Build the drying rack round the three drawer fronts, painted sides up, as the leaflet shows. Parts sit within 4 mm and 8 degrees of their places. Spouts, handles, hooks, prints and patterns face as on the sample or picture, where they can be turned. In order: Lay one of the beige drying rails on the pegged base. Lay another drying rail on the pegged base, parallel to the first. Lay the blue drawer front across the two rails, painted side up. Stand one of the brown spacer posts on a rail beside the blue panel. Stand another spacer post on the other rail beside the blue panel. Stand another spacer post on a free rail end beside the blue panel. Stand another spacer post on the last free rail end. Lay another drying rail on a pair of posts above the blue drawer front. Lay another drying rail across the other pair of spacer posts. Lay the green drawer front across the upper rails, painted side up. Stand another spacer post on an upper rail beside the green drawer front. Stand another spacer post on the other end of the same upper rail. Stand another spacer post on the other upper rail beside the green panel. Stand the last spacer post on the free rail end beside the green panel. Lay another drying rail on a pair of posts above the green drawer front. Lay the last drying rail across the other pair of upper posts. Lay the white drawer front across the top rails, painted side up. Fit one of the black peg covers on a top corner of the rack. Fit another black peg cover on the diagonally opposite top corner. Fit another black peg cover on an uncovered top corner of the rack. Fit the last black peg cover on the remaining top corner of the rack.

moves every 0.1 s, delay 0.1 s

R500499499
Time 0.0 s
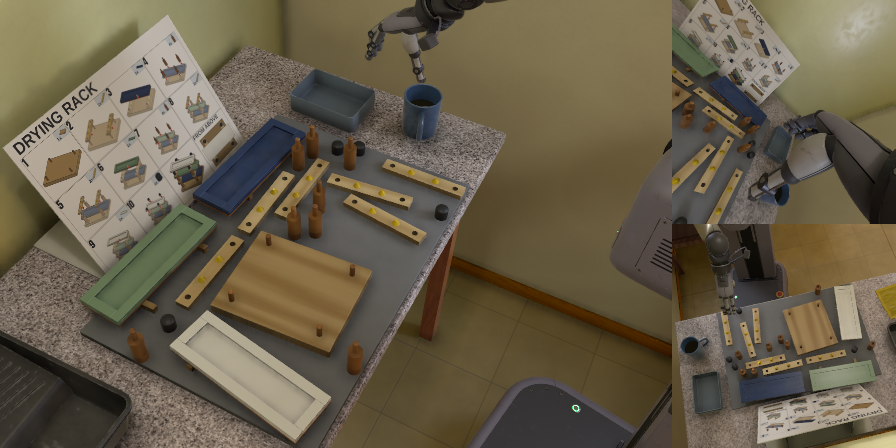C549 R524680490500600500422500563081t513490603i518589604m503590605r489590602e615619464

hold
Ri501500500r500491501
Rm501500500r500464495
Ri502500500m502500500r502447472
Rr502458456
Rr502482465
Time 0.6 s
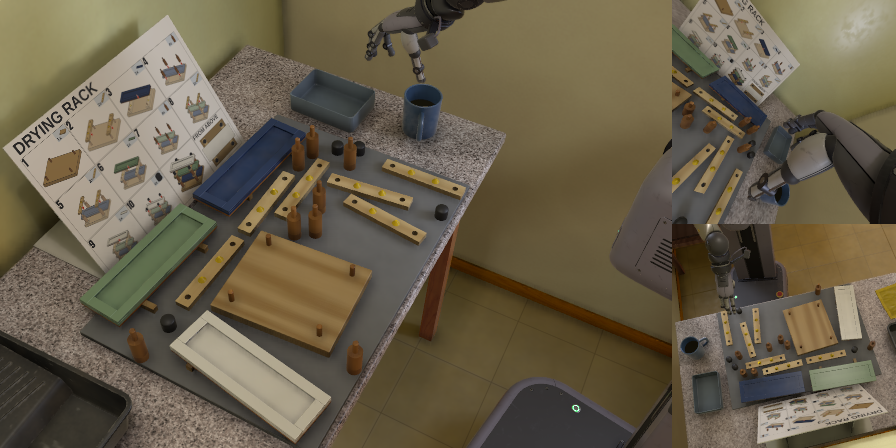C549 R524680490500600500422500563081t513490603i519589604m504590605r489552595e615619464

Rr501497483
Rr500499494
Rr500500495
B501502504
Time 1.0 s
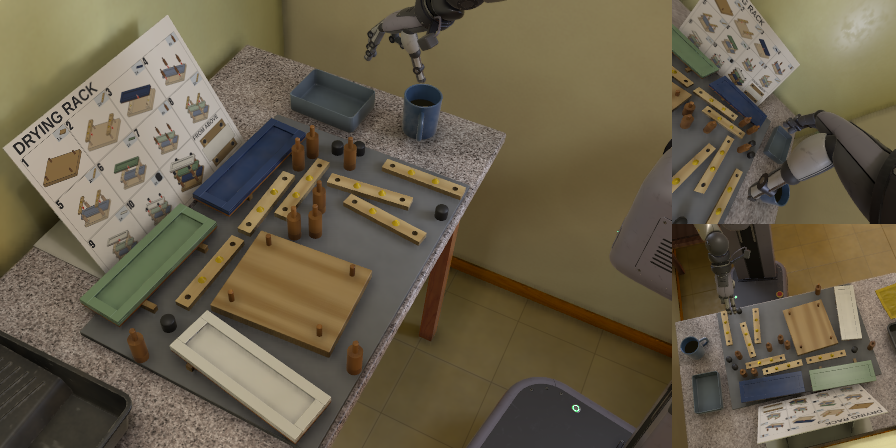C549 R524680490500600500422500563081t513489603i520589604m505590605r492533559e615619464

B503507514
B507515529
B510522543
B512528554
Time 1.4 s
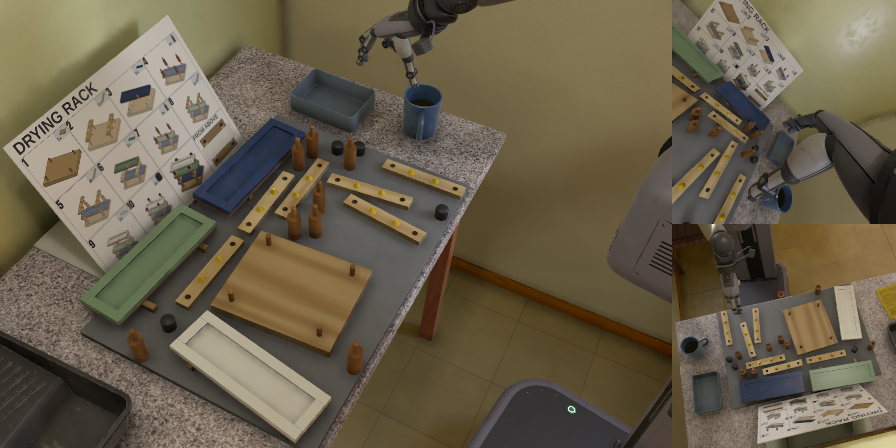C549 R519680484500600500420500559081t513489603i520589604m505590605r491534556e610619462

B514533563
B515536570
B515538574
B515538575
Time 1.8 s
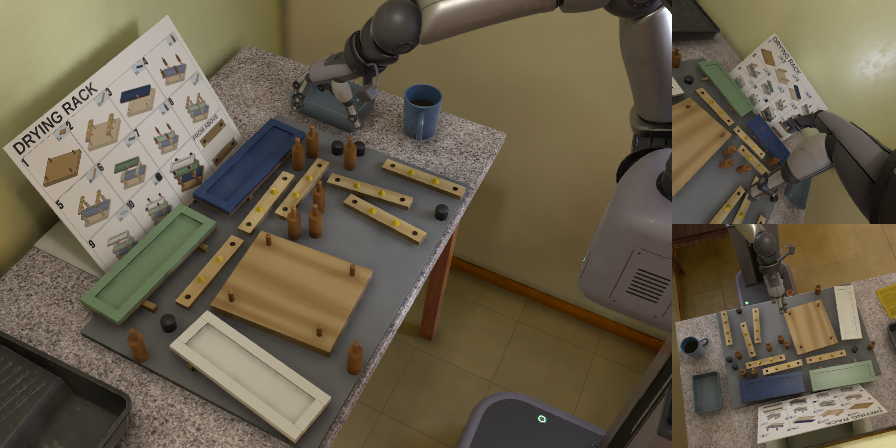C549 R493680454500600500410500544081t513489603i520589604m505590605r491534556e588619449

B515537572
B515534567
B513530559
B511525548
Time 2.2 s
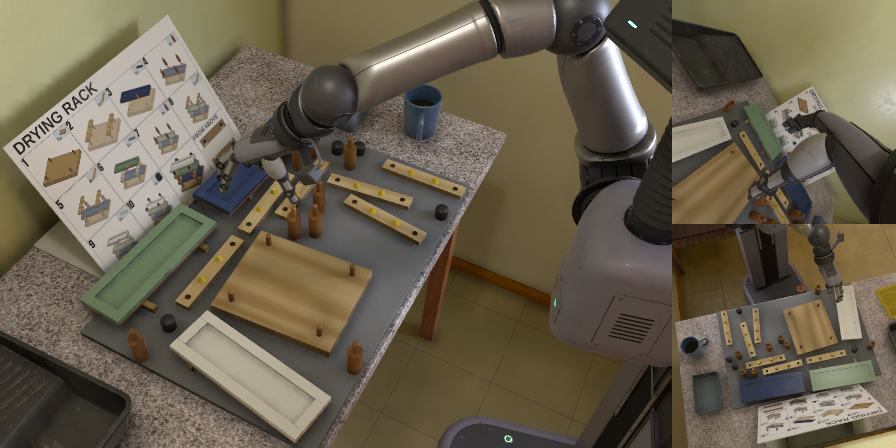C549 R471680414500600500403500524081t513489603i520589604m505590605r491534556e565619430

B508518535
B505511521
hold
hold
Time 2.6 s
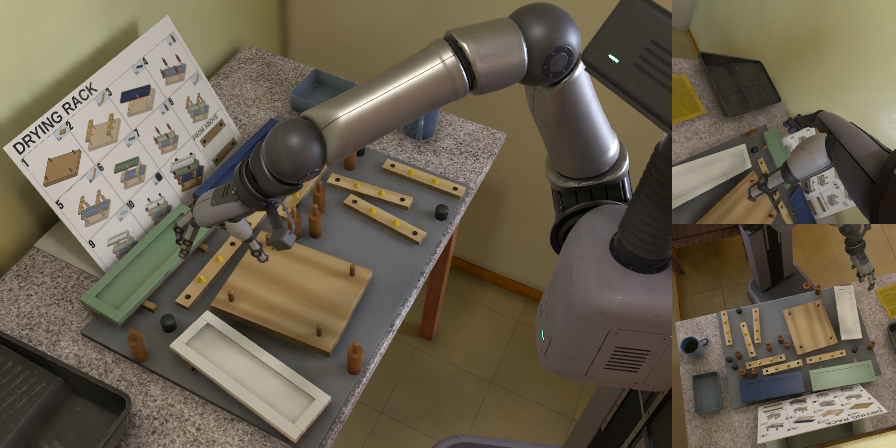C549 R463680391501600500401500513081t513489603i520589604m505590605r491534556e555619417

hold
hold
hold
R500492499t500502501i500497501m500498500
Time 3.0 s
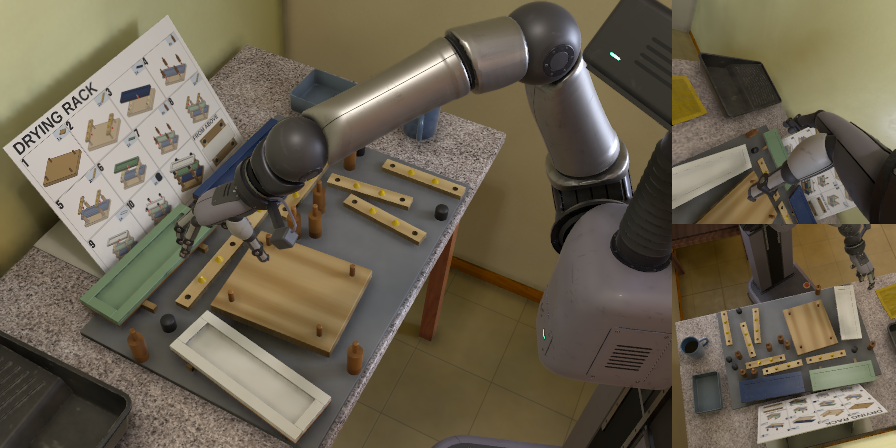C549 R464680392500600500401500513081t513489603i520589604m505590605r491534556e555619417

R501485502500499500500t500510501i500487501m500490500
R503485510500497500500t500511501i500486501m500488500
R506493519500494500500t500513500i500489500m500488500
R509508531500490500500t500512500i500490500m500488500
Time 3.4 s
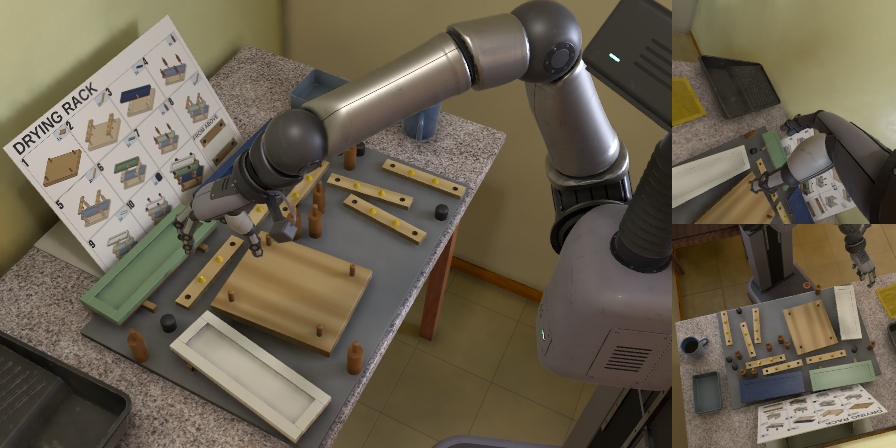C549 R464677393500600500401500512069t513498605i520577606m505581605r491534556e556619419

R512521540500487500500t500513500i500489500m500488500
R515530545500485500500t500507500i500495500m500490500
R517534546500485500500t500505500i500496500m500495500
R519536546500485500500t500503500i500497500
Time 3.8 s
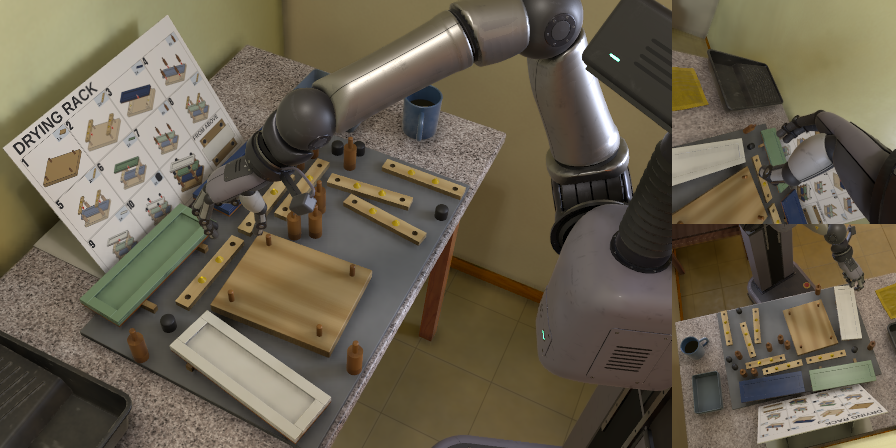C549 R467681404500600500400500499042t513512605i520566606m505567605r491534556e558618431

R520536545500485500500t501515497i499491498m500494498r500500498
R522536545500484500500t500503500i500498500m500498500r500501500
R523536544500484500500t500498500i500502500m500501500r500500501e513524558
R525536544500484500500m500502501r500500501e516529558
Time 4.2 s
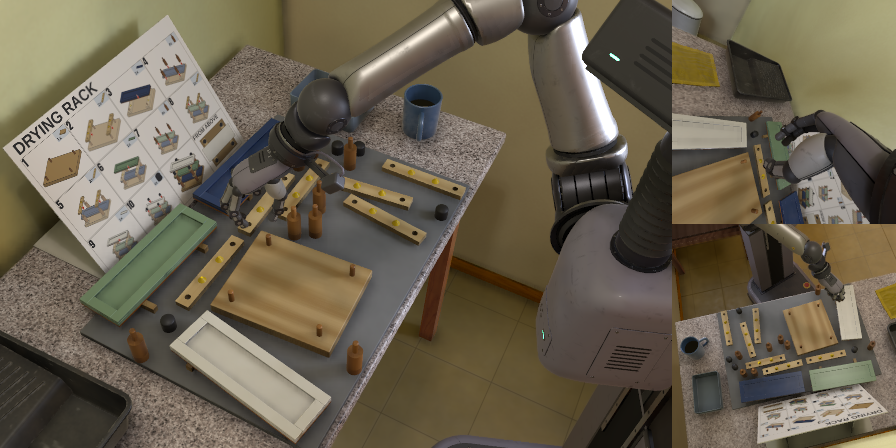C549 R473693419500600500402500482027t513521603i519560605m505562604r491534555e562622447

R526536543501485500500e519534557
R528536542501485500500e522538555
R530535541501485500500e526543552
R531535541500484500500e529547549
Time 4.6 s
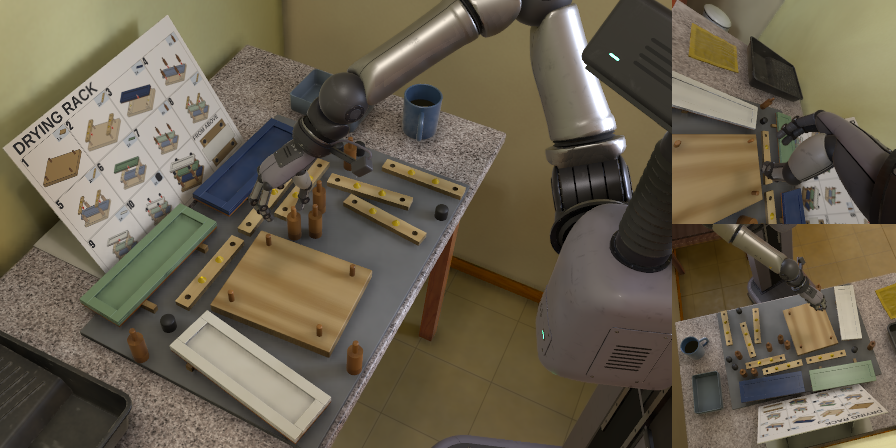C549 R481705434500600500406500465036t513515604i520564605m505564605r491534556e567632466

R532535541500484500500e533551544
R534536540500484499500e535556540
R535535537500484499500e538562535
R530529529500486499500e537584533
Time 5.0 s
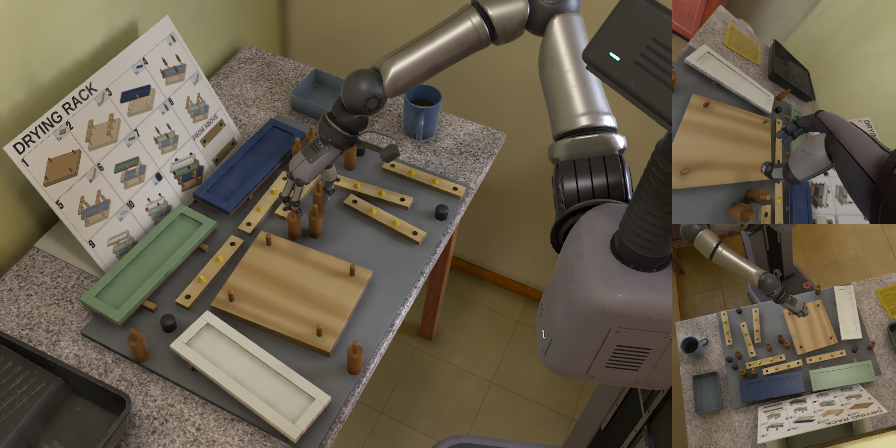C549 R492716447500600500414500450036t513515604i520564605m505564605r491534556e578648481

R524523522500490500500e531599524
R518518518501493500500e524601514
R516516516501494500500e519585503
R517517517501494500500e517567496
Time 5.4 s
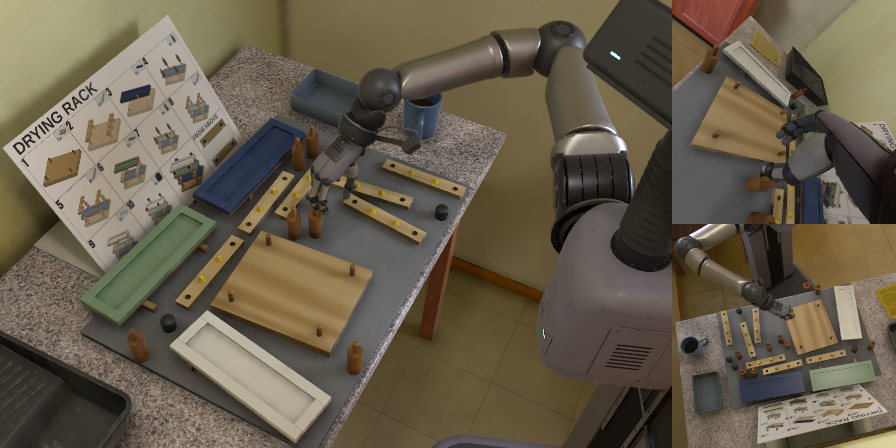C549 R500725456500600499421500438036t513515604i520564605m505564605r491534556e589676490

R525522523500491499500e522553492
R534529530500488499500e529543489
R541534535500486500500e534532488
R543537536501486500500
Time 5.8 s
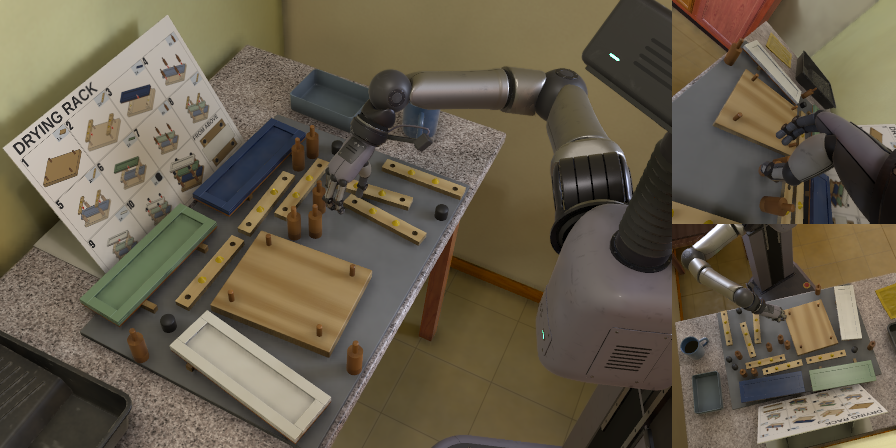C549 R508731463500600500428500431036t513515604i520564605m505564605r491534556e595696488

R540538532501487500500
R534539527501489500500
R523535517
R512529508500496499500
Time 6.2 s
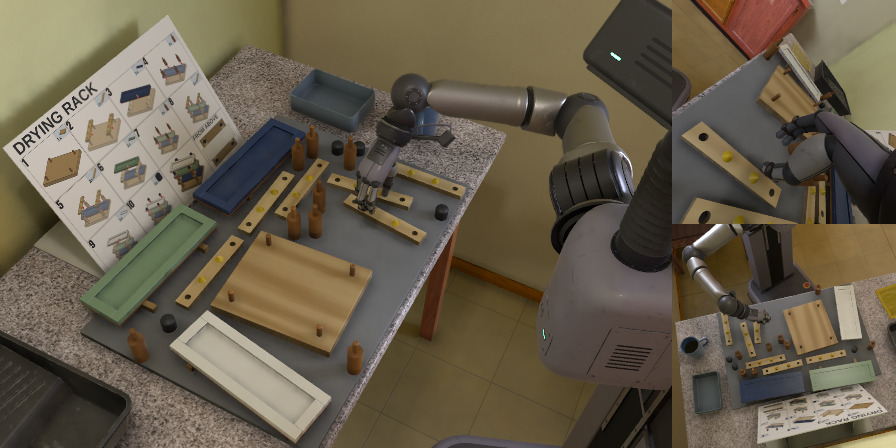C549 R521744474500600500439500421036t513515604i520564605m505564605r491534556e606705484

R505518502
R501509500
hold
hold
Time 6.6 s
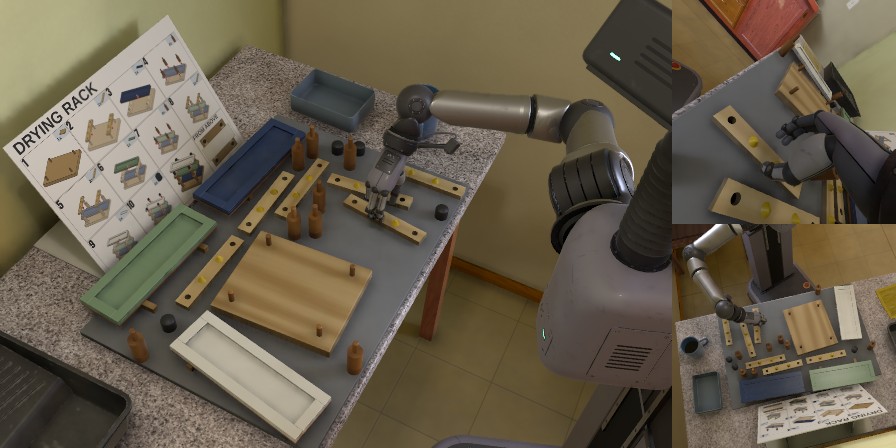C549 R524751476500600500441500419036t513515604i520564605m505564605r491534556e607706483

hold
hold
hold
R499499499
R499498498
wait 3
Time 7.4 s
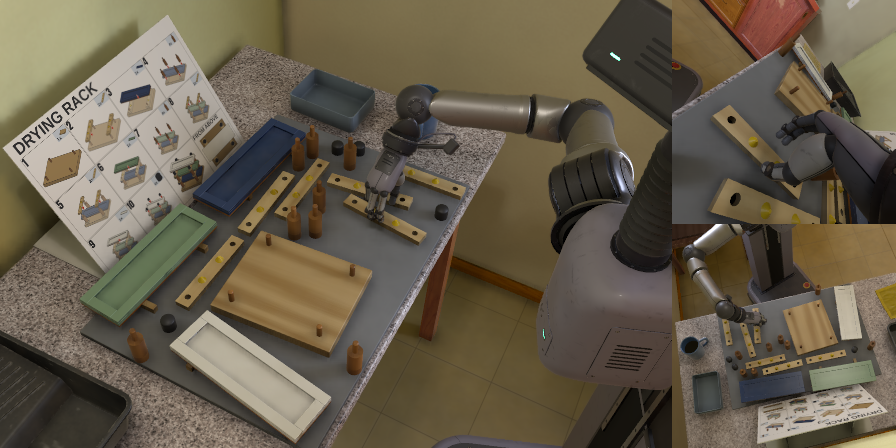C549 R524751476500600500441500419036t513515604i520564605m505564605r491534556e607706483

R500501500
R500506500
R500512500e500505498
R500516499
R500516499
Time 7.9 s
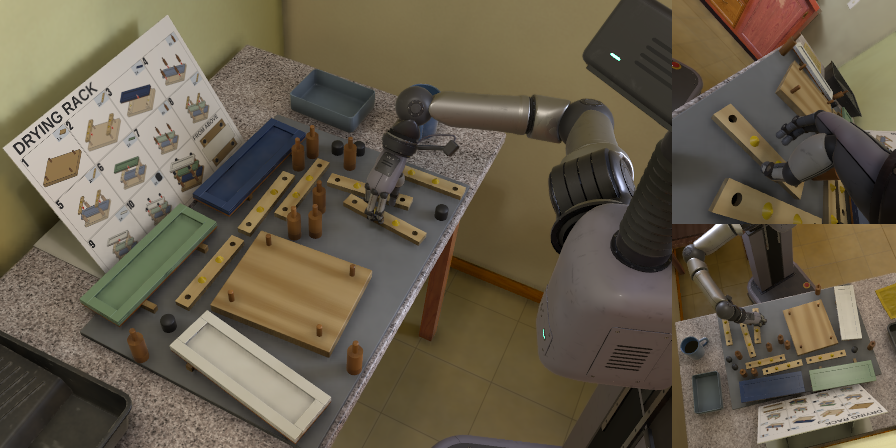C549 R524753476500600500441500419036t513515604i520564605m505564605r491534556e607706483

R500512499501500500500
hold
hold
hold
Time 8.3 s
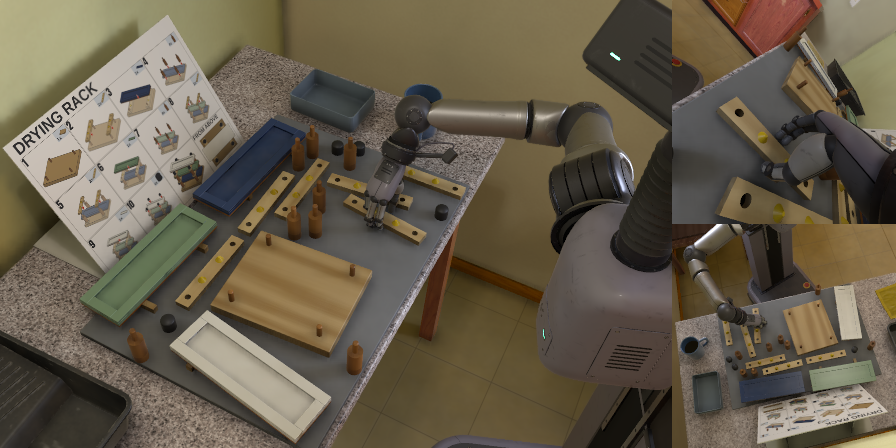C549 R524757476500600500441500419036t513515604i520564605m505564605r491534556e607707482

hold
Rt500505500i500495500m500495500
hold
Ri500495500m500495500
Rt500504500i500495500m500495500
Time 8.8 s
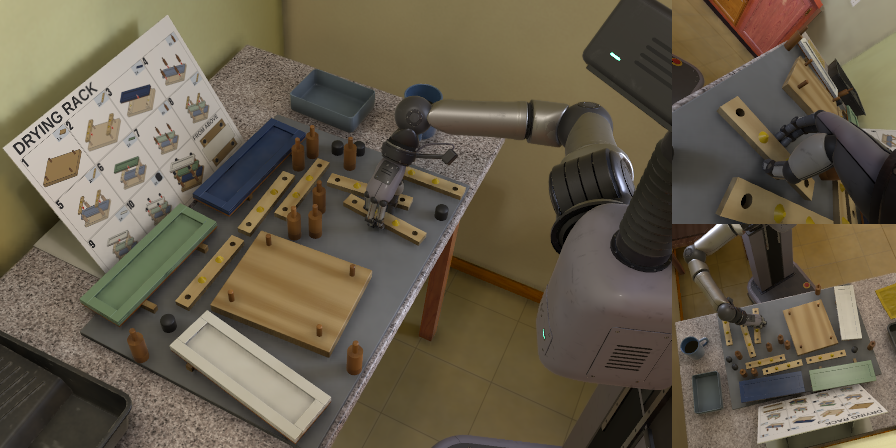C549 R524757476500600501441501419028t513519604i520559605m505559605r491534556e607707482

Ri500495500m500495500
Rt500498500i500497500m500499500
Rt500508498i500497499m500496498r500500499
Rt501518495i499493497m500493496r500500497
Rt502525492i499490497m500490496
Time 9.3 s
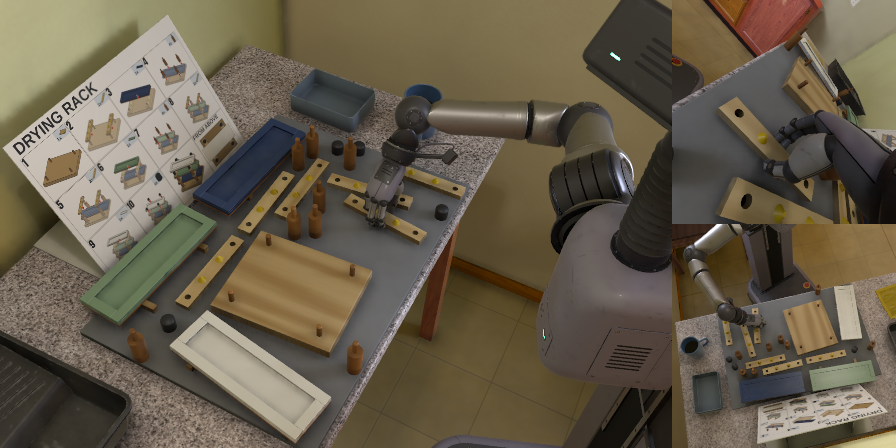C549 R524757476500600500441501419025t513519604i520556605m505556605r491534555e607707482

Ri499490497r500500498
R500495499i499489497m499489496r500500498
R499486499r500500498
R496476495500504500500r500500498
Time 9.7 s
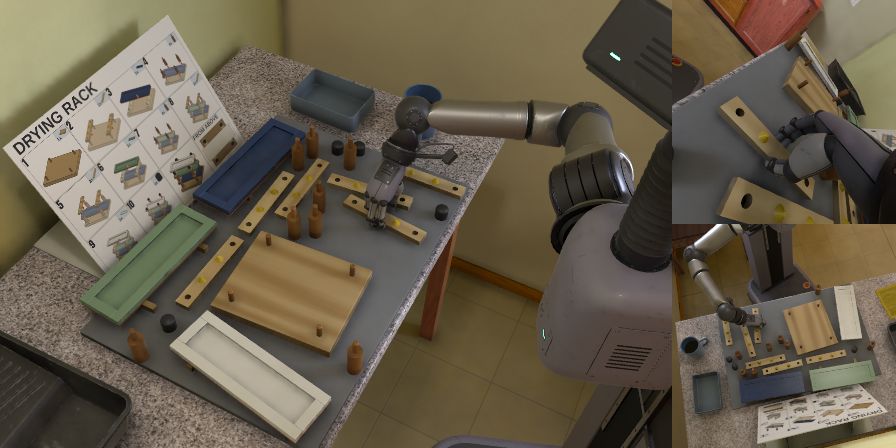C549 R524757476500600500441501419022t513522604i520556605m506556605r492534552e607707482

R490466488500510500500e501497501
R485463482500517500500r500500498e500497501
R481465477500521500500e498496502
R480473475500523500500e497495503
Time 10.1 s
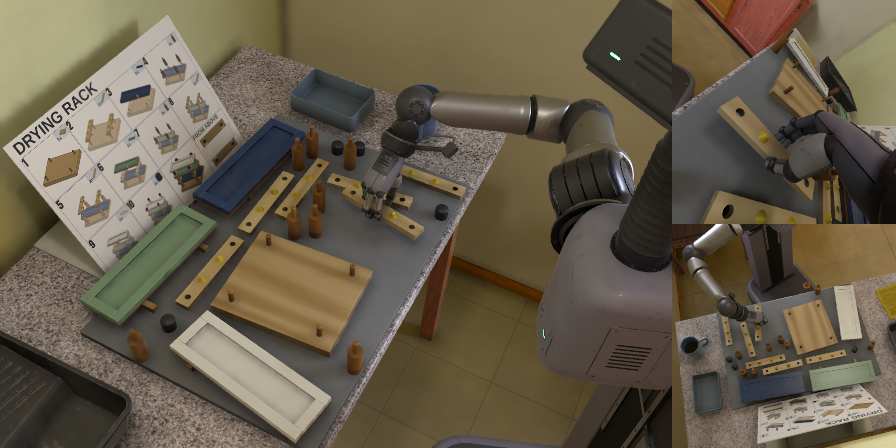C549 R521748473500600500435501424022t513522604i520556605m505556605r492534550e607706483

R480482474499523500500r500501498
R481490473499523500500
R481494471499524501500
R482496469499525501500
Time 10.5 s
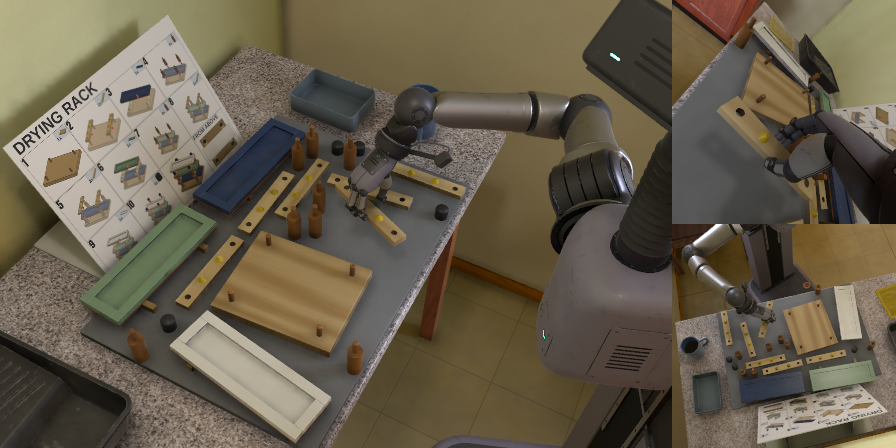C549 R515741466501600500418501443022t513522604i520556605m505556605r492535548e606704484

R483497467499526501500r500501499
R484497466499526500500e480481509
R484497465499526500500e473469512
R485497465499526500500e461447513
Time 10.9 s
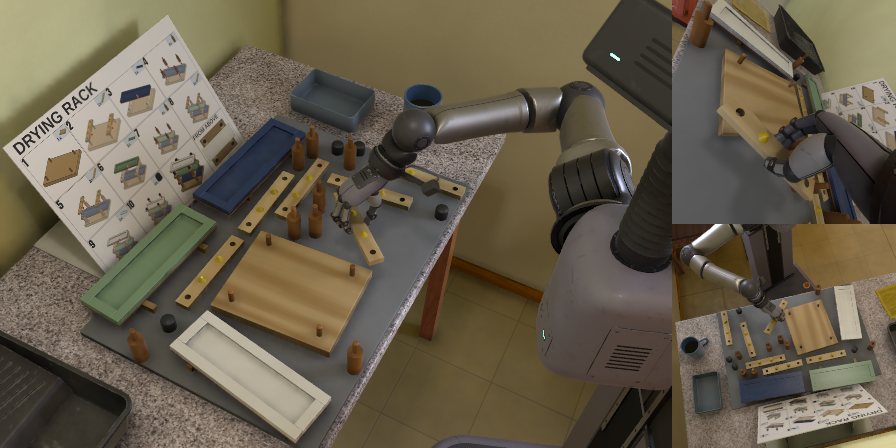C549 R509740456501600500405501468022t513522604i520556605m505556605r491536547e601699487

R486497465499527500500e449422510
R488497464499527500500
R490498462499526500500
R491498459499526501500
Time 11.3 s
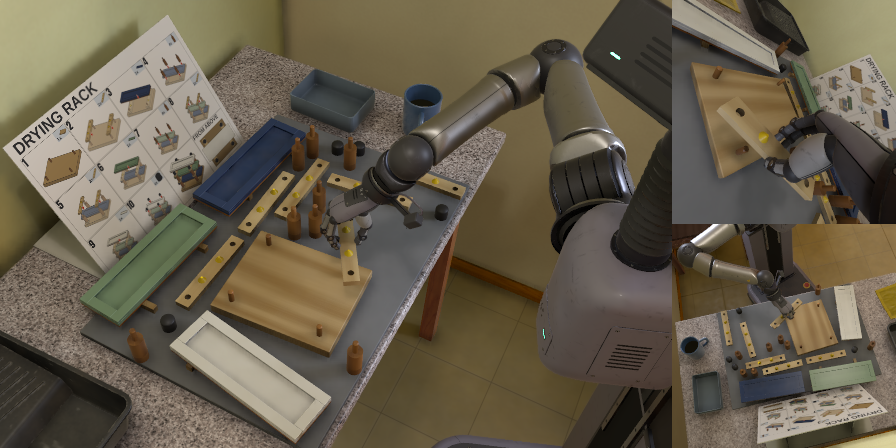C549 R505740445501600500400501497022t513522604i520556605m505556605r491536547e586677490

R491499458499526501500
R492500459498525501500
R493502462498523501500
R496506469499519501500
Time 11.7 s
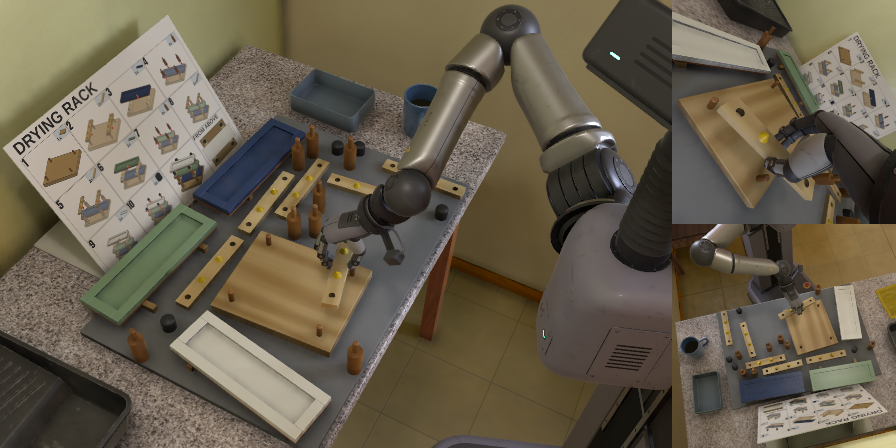C549 R502739433501600499403501525022t513522604i520556605m505556605r491536547e563661483

R498512480
R500514489
hold
hold
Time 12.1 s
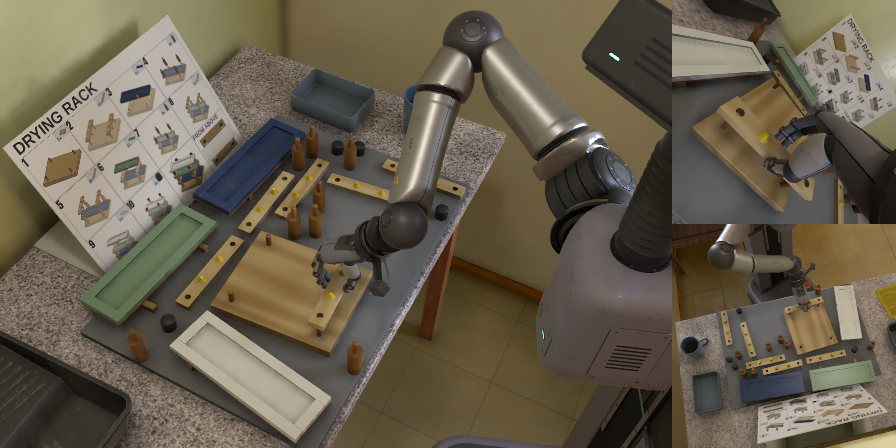C549 R501743425500600499409500541022t513522604i520556605m505556605r491536547e550659475

R500501499
hold
hold
R500501500501501500500
R500503500502501500500
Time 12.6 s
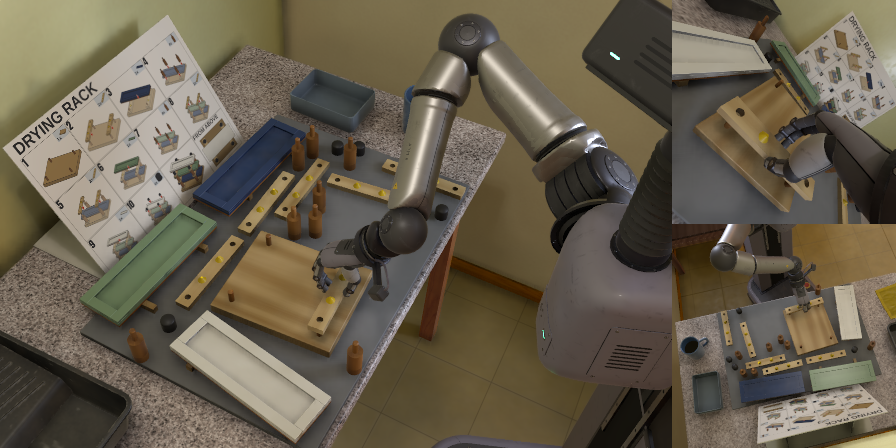C549 R501744425500600498409500541022t513522604i520556605m505556605r491536547e549659474

R500506500
R500508500
R500511500
R500513499
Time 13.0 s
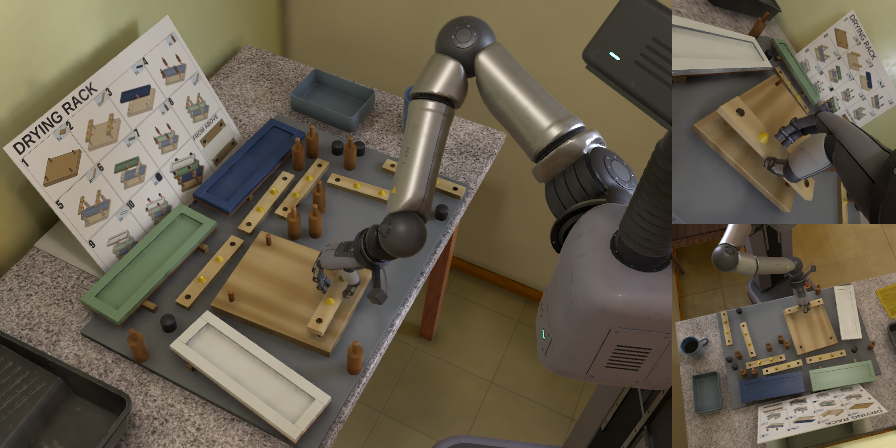C549 R500746425500600500409500542022t513522604i520556605m505556605r491536547e548660474

R500514499
R500515499
R500512499t503522493i498488496
R501509499
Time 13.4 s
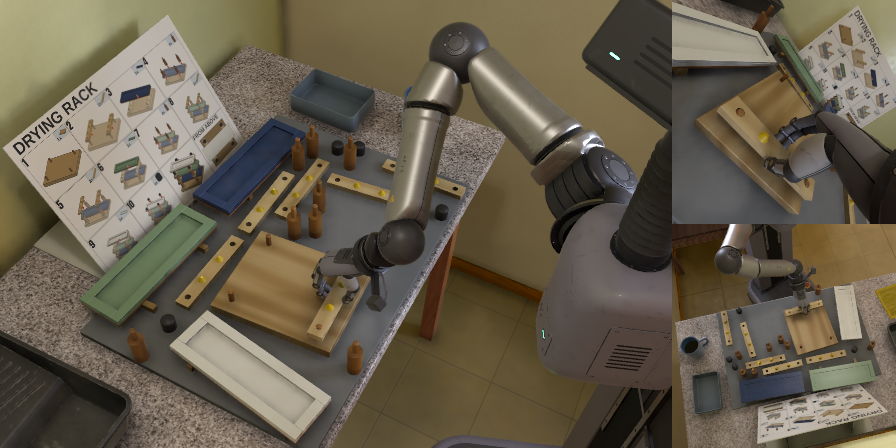C549 R500750425500600500409500542022t513522604i520556605m505556605r491536547e545662473

hold
hold
R500500499
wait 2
Rt501512497i499494498m500495498
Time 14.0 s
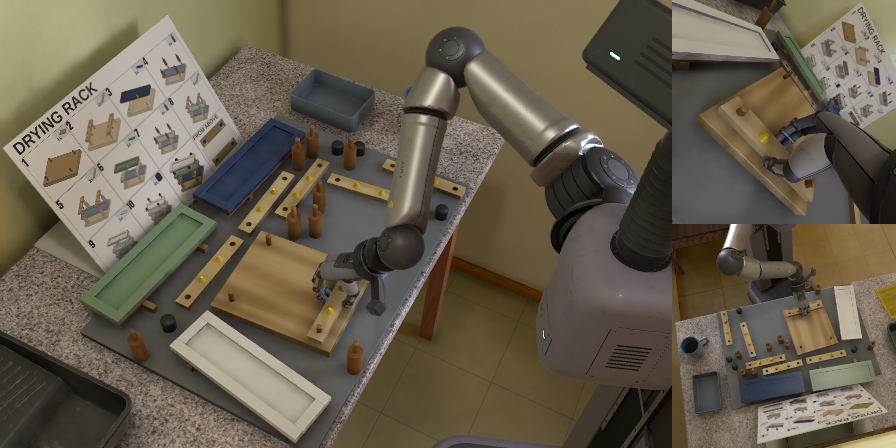C549 R500752425500600500409500542023t513521604i519557605m505556605r491536547e544664472

Rt500501500i500500501m500499500
Rt500499500i500502500m500501500
Rt500498500i500503500m500503500
Rt500497500i500504500m500504500
Rt500494500i500506500m500506500r500499502
Rt500496500i500504500r500499504
Rr500500505
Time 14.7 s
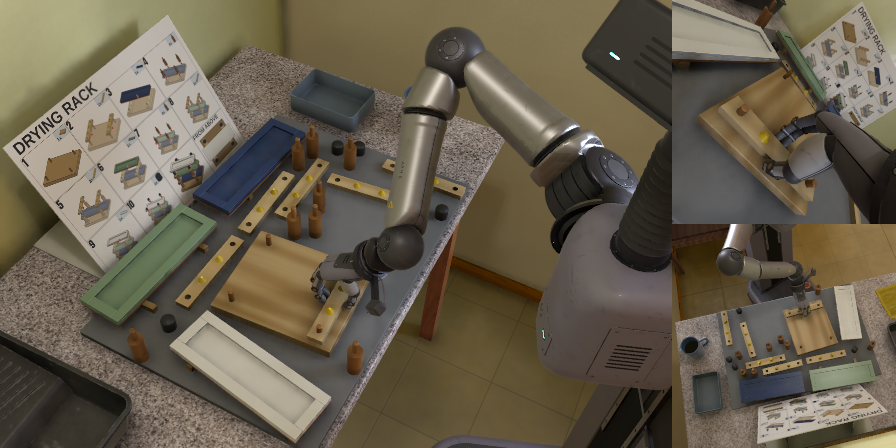C549 R500753425500600500409500542032t513517604i520561605m505561605r492536547e544664472

Rr500499505
Rr500499504
Rr500499503
Rr500500502
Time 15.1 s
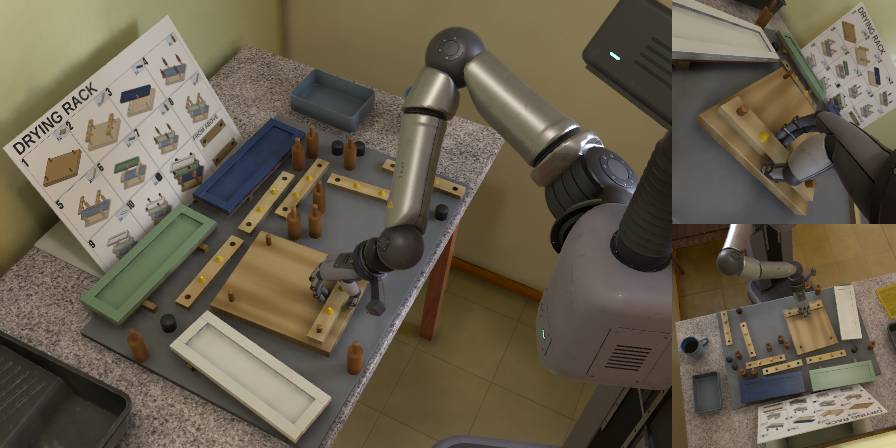C549 R500753425500600500409500542036t513515604i520563605m505564605r492534553e544664472

hold
Rr500500501
R500495499
R501488499
R498480500
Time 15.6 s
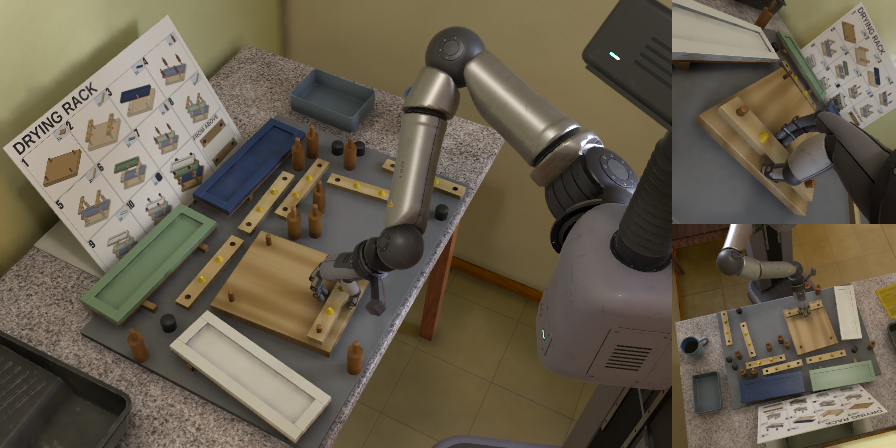C549 R500752425500600500409500542036t513515604i520563605m505564605r492534555e544664472

R493473502500501500500
R480475506
R464482511500502500500
R451491515500502500500
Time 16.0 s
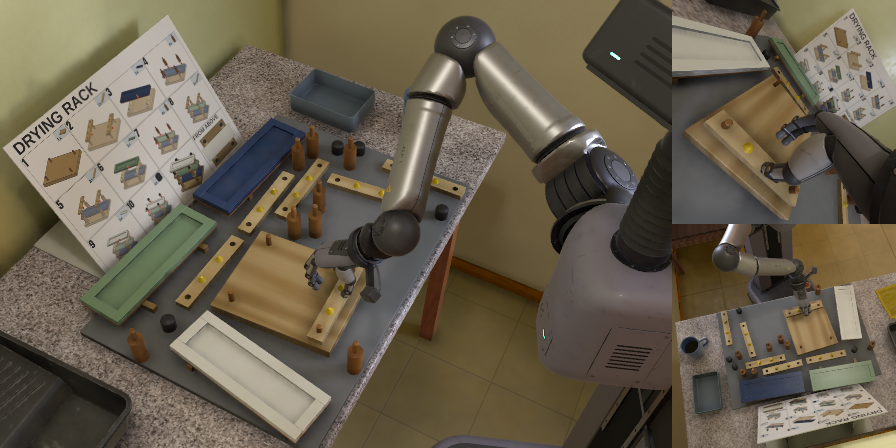C549 R497745427500600500410500543036t513515604i520563605m505564605r492534556e547660473

R442497519500502500500
R438499520500503500500e483505487
R437500521e480509485
R436499521500503500500
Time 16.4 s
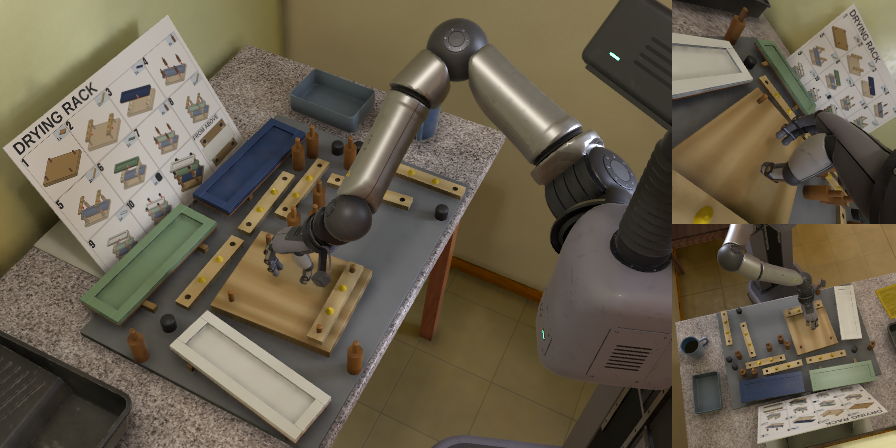C549 R479744433500600500411500545036t513515604i520563605m505564605r492534556e544659470

R437499521
R438499521500503501500
R440499520
R448503517500502501500
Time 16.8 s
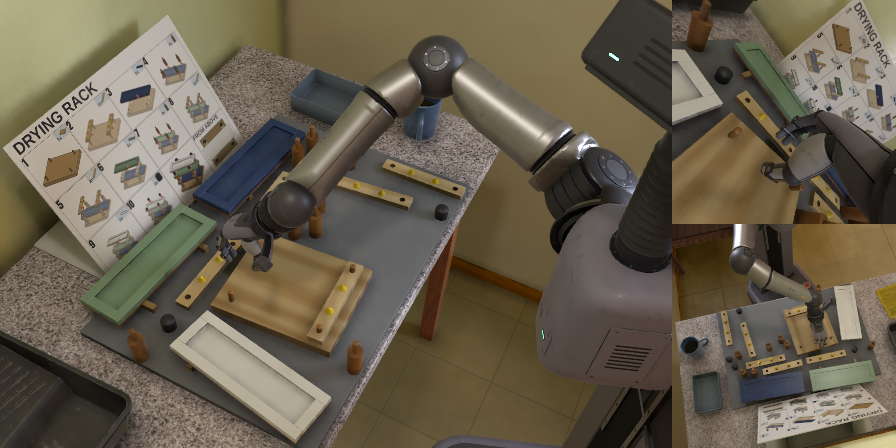C549 R458744440501600500412501548036t513515604i520563605m505564605r492534556e537662464

R461511512
R476517507501501501500e486522487
R488520504
R495517502
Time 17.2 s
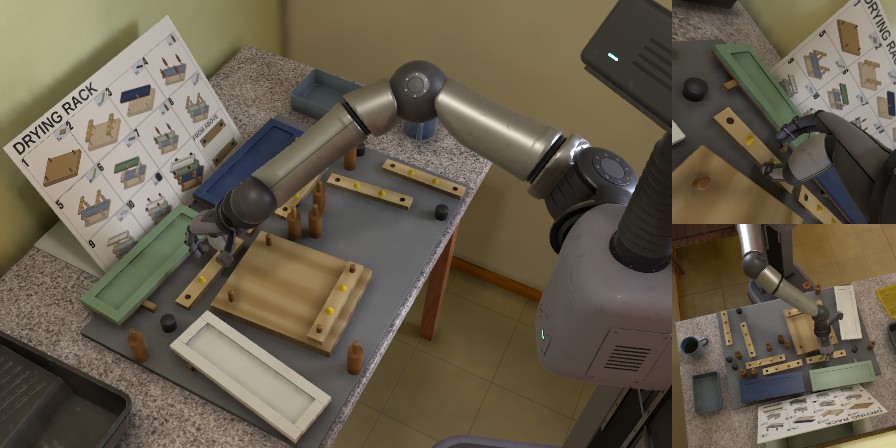C549 R446748444501600500413501549036t513515604i520563605m505564605r492534556e530668457

R499510500
hold
hold
hold
